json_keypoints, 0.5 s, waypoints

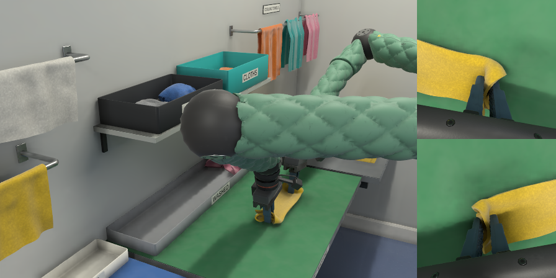R 596 -137 18, 1 20 -98, 1 98 20, 13. L 599 70 18, 0 -21 -98, 2 98 -21, 10. Base. Camera 206 1148 684, 46 -82 -34, -88 -48 -1
{"right": {"points": [594.1, -160.9, 135.7, 595.3, -152.9, 14.8, 595.8, -120.9, 21.4]}, "left": {"points": [598.6, 95.7, 135.6, 599.2, 85.0, 15.2, 598.6, 55.6, 21.5]}, "base": [0.0, 0.0, 0.000]}

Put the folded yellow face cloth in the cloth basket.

{"right": {"points": [594.8, -160.5, 164.7, 595.3, -152.0, 44.2, 595.7, -124.9, 49.3]}, "left": {"points": [599.6, 92.7, 165.1, 599.9, 82.9, 44.7, 599.4, 56.3, 49.9]}}
